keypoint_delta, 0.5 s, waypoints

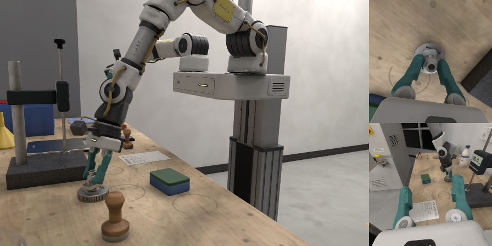R -212 35 1011, 37 7 -93, -90 -22 -38, 72. L -199 239 626, -22 94 -26, -74 1 67, 23. Camera 289, 0 18 98, 100 -2 0

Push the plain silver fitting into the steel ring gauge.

R500500500 L500502501517499484482500515
